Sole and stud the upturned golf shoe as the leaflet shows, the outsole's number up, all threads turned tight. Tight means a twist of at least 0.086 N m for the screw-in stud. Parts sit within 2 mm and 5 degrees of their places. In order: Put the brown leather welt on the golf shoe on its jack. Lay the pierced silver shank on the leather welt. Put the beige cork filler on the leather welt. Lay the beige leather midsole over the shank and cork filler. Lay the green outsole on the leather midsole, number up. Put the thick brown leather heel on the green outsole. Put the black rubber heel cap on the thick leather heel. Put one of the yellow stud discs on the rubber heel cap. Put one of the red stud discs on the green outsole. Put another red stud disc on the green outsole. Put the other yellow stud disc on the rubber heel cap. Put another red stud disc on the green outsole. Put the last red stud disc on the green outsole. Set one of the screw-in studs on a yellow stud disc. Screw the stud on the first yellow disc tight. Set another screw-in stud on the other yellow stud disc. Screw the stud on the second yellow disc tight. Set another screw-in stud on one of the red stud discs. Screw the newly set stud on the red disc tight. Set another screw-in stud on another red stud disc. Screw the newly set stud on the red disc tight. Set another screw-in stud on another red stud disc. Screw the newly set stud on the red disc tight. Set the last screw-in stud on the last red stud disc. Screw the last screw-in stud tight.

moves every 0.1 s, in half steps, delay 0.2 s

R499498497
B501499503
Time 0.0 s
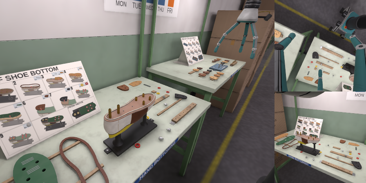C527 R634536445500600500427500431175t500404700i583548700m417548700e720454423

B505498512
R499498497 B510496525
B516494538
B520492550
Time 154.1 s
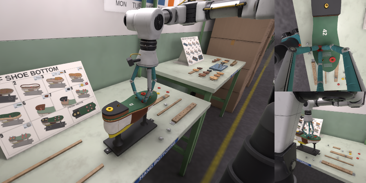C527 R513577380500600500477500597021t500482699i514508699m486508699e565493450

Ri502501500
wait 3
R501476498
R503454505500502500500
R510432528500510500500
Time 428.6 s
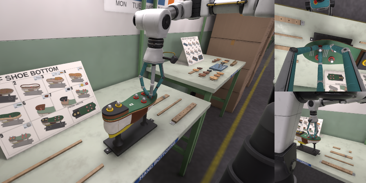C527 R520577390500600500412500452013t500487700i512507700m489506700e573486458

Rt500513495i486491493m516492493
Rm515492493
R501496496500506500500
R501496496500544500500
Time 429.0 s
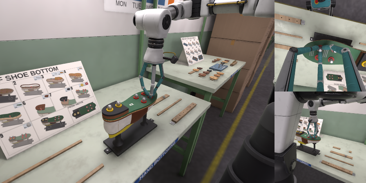C527 R520577390500600500413500451011t500488699i511507699m490506700e573486458

R501496496500588500500
R501496496500622500500
R501496496500634500500e505506504
R501496496500636500500
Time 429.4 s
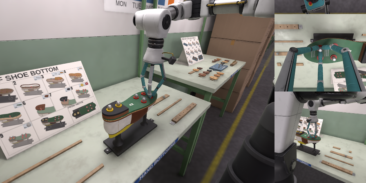C527 R520577390500600500402500480011t500488699i511506700m491506700e573486458

R501496496500638500500
R501496496499638502500
R501496496499638502500i485493494m513490494e504504501
R499496496500638500500
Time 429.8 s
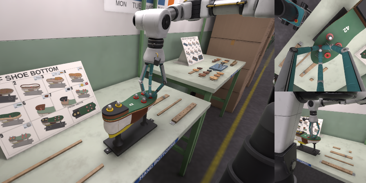C527 R520577390500600500424500564010t500488699i511506699m491506700e574488458

R499496497500638500500
R499496497500638500500
R501496498502638501500
R501496498500638500500
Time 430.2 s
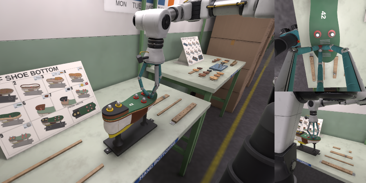C527 R520577390500600500484500599010t500488699i510506699m490506700e574489458

R501496498500638500500e504506501
R501496498500638500500
R501496498502638501500
R501496498502638501500
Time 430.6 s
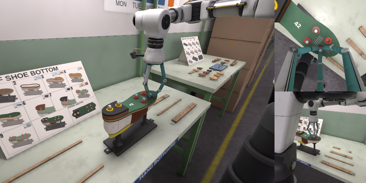C527 R520577390500600500561500580010t500488699i510506699m490505700e574491458

R501496498502638501500
R501496498500638500500
R501496498500638500500e504506501
R501496498500638500500
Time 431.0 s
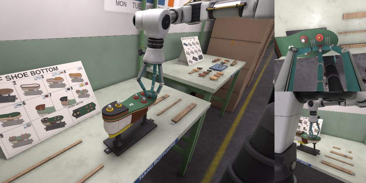C527 R520577390500600500599500511010t500489699i510507699m490506700e574492458

R501496498502638501500
R501496496502638501500t500511496i487491494m515491493
R503496497500638500500
R501496496500638500500
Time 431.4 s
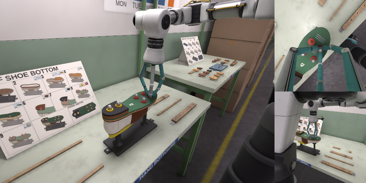C527 R520577390500600500569500428011t500489699i510507699m490506700e575494458

R503496499500638500500e506510502
R503496497500638500500
R503496497500630500500t500508498i489494496m511493496
R501496496500592500500t500503499i496498499m504498499
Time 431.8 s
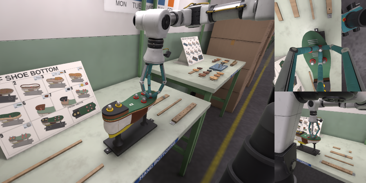C527 R520577390500600500505500400011t500489699i511506699m490506699e575496458

R501496496500550500500t500499500i501500500m499500500
Rt500499500i501501500m499501500
Rt500498500i502501500m498501500
Rt500498500i502501500
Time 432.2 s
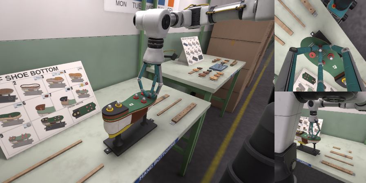C527 R520577390500600500456500410013t500487700i512507700m489507700e576498458

Rt500497500i502501500m498501500
hold
R501498498500492500500m498501500
R501498498500454500500
R501498498500412500500
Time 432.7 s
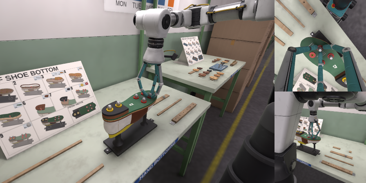C527 R520577390500600500456500410020t500483700i514508700m486508700e576498458

R501498498502378501500e499486502
R501498496502366501500
R501498496502364501500
R501498496500364500500
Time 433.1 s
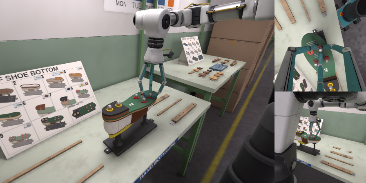C527 R520577390500600500504500400020t500483700i514508700m486509700e576497459

R501498498500362500500e501486503
R501498498500362500500
R501498498500362500500
R503498497500362500500
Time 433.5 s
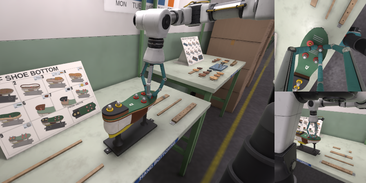C527 R520577390500600500581500442020t500483700i514508700m486509700e575494459

R501498496500362500500
R501498496500362500500e501488503
R501498496502362501500
R501498498502362501500
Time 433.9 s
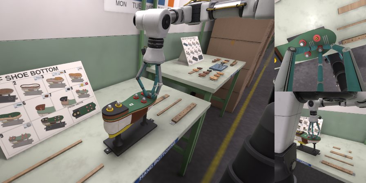C527 R520577390500600500598500519020t500483700i514508700m486509700e575492458

R501498498500362500500
R501498498500362500500
R501498498500364500500
R501498498500364500500e501484503
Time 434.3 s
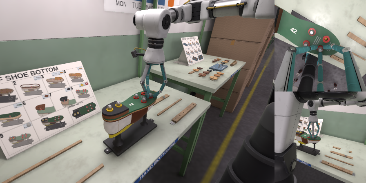C527 R520577390500600500553500585020t500483700i514508700m486509700e574490458

R501498496500362500500
R501498496500362500500
R501498496500362500500
R501498498500362500500
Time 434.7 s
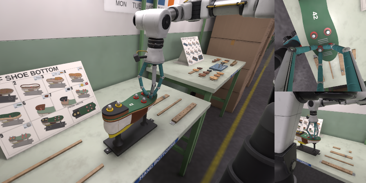C527 R520577390500600500486500599020t500483700i514508700m486509700e574488458

R501498498500362500500
R501498498500362500500
R501498496500362500500
R501498496500362500500e500490500
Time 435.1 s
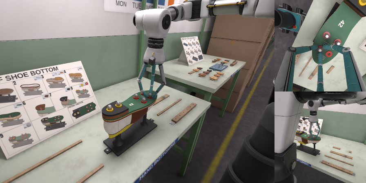C527 R520577390500600500418500558020t500483700i514508700m486509700e574488458

R501498496502362501500
R501496498502370501500t500504500i497498500m503498500
R501498498502408501500t500506500i495497500m505496500
R501498498t500506500i495497500m505496500
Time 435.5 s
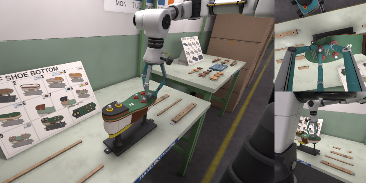C527 R520577390500600500402500480020t500483700i514508700m486509700e574486458

Rt500501499i499500499m506497499
Rt500504498i495497498m505497498
Rt500509497i490494496m510495496
Rt500510497i488493496m510494495
